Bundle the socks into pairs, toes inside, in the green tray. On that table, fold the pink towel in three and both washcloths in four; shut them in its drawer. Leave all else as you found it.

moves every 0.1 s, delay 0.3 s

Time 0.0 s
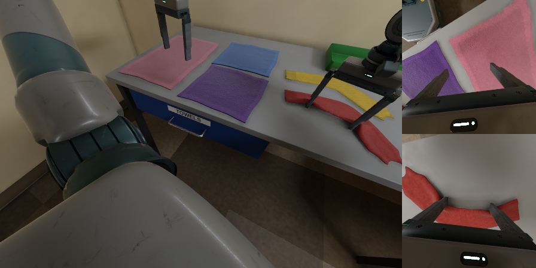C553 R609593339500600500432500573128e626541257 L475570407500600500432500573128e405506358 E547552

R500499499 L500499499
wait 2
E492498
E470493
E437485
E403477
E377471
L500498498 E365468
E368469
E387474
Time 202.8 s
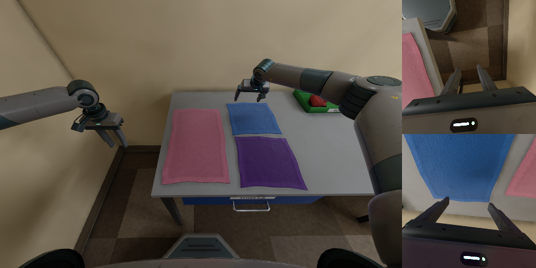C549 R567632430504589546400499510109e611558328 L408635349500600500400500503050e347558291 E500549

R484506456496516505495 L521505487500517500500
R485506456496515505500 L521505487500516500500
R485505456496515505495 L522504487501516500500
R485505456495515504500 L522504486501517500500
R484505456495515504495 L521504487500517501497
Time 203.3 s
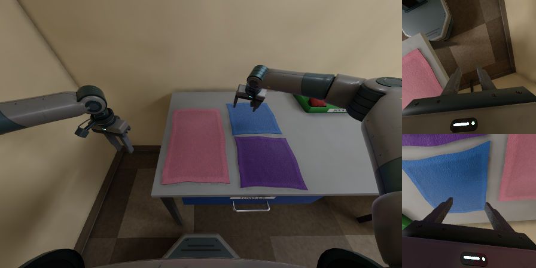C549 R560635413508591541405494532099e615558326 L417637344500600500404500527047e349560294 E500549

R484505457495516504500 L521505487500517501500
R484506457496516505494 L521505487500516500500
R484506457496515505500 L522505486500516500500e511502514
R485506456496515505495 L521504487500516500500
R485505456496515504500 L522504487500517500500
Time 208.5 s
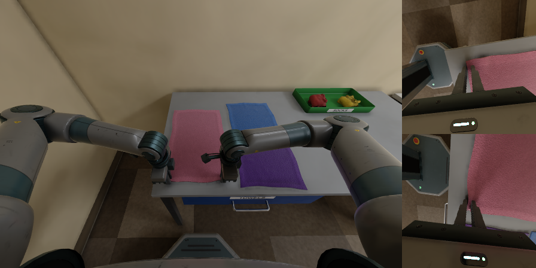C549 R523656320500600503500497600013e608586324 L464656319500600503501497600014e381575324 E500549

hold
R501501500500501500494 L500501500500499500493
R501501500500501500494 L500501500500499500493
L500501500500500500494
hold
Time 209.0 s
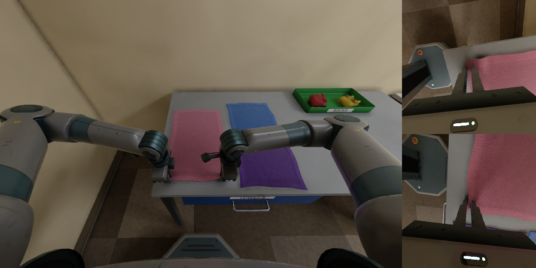C549 R523656321500600504500496600008e608586325 L464656320500600504501496600014e381575324 E500549

hold
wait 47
R501498499 L500499500
R501494499 L500495500
R500491499 L500492500500499500490
R500489499 L500490500
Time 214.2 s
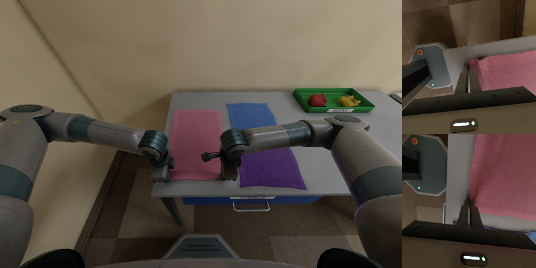C549 R523656321499600504501496600005e608586324 L464656320500600504501496600006e381574324 E500549

R500488499 L500490499
R500488499 L500489498
R500488499 L500488499
R500489499 L500488499
R500492499
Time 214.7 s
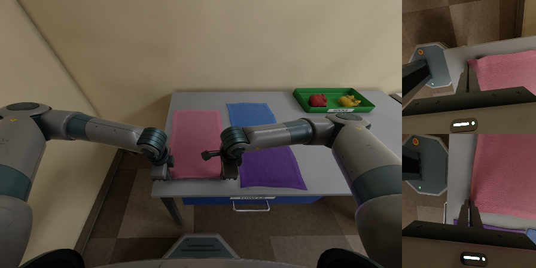C549 R523653321500600504501496600005e608584325 L464653320500600504500496600003e380572324 E500549

L500496499
hold
hold
R501489499 L500489499
R501479499499500500500 L500479499499500500500
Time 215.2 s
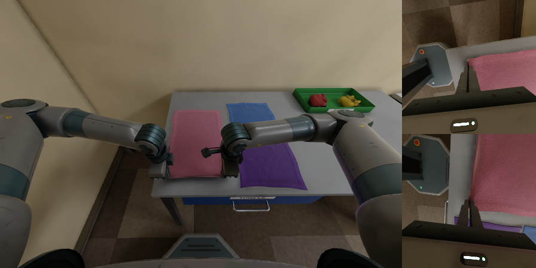C549 R523649321500600504501496600005e608582326 L464649320500600504500496600003e380570324 E500549

R500470499498500500500 L500470499e500478503
R500468498497500500500e499477507 L501468498498500501500e500475504
R500469498497500499500 L501468498497500501500e500475504
R501468498 L501469498
R501469498497500500500 L500469499497500500500
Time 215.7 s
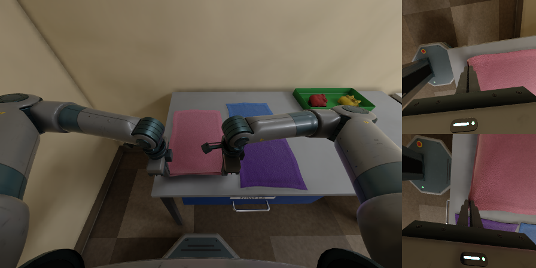C549 R523641321500600502501498600005e608577327 L464641320500600503500497600003e380564325 E500549

R500469498 L500469499
R500468499497500500500 L500468498497500500500
R500468498 L500468498
R500468498497500499500 L500468498497500500500
R500469498497500500500 L500469499497500500500
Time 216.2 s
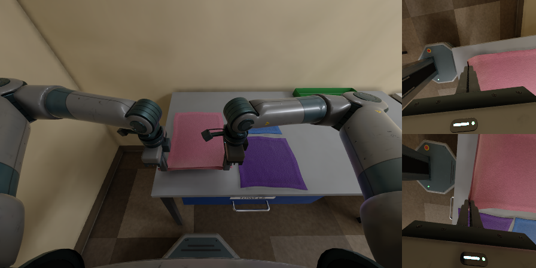C549 R523628320499600499501501600005e608568329 L464628319500600499500501600003e380555325 E500549

R500469498497500500500 L500469499497500500500
R501469498 L501469499497500500500
R501469499498500500500 L501468498
R500469499498500500500 L501468498498500500500
R500468498497500500500 L500468498497500500500
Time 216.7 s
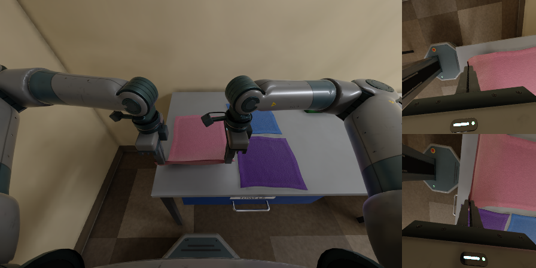C549 R523615320500600495501505600005e607559330 L464615319500600495500505600003e379546325 E500549

R500470498 L500470499
R500478498498500499500 L500479499e501486498
hold
hold
hold
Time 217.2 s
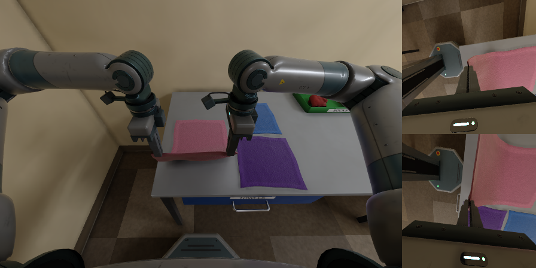C549 R524603320500600492501508600005e607551331 L464603319500600492500508600003e379539324 E500549

L500499499499500500500
hold
hold
hold
hold
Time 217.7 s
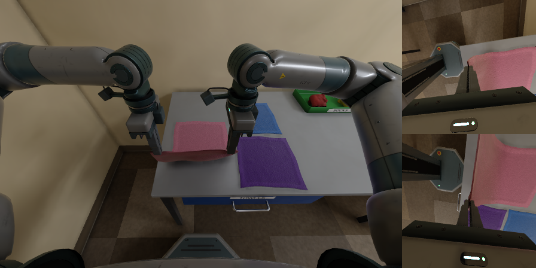C549 R523602320500600491501509600005e606551331 L464602319500600491500509600003e379538324 E500549

hold
hold
L500500498
hold
hold
L500499499
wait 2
R504511501499500501500e506508497 L503509500
R507523502 L507518502499500500500
R510531505498500500500 L509525505498500500500
R510532507498500500500 L510526508497500500500
R509530509498500500500 L508525510
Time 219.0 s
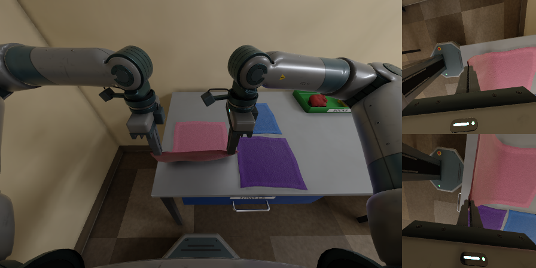C549 R524605320500600490501510600005e608553330 L464605319500600491500509600003e380540325 E500549

R507527510498500500500 L507523511498500500500
R506524511498500500500 L506520512
R505521512498500500500 L505518514498500500500
R504517515497500500500 L503516516496500500500
R503515517495500500500 L502514520495500500500
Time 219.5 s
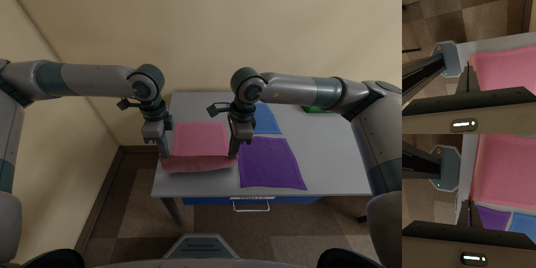C549 R528618324500599487500513599005e612562327 L468615324500599487500513599003e383547327 E500549

R502512520494500500500 L502512522494500500500
R502511523493500500500 L501511525493500500500
R501510524493500500500 L501511527493500500500
R501510525493500500500 L501511527493500500500
R500510524493500500500 L500512526493500500500
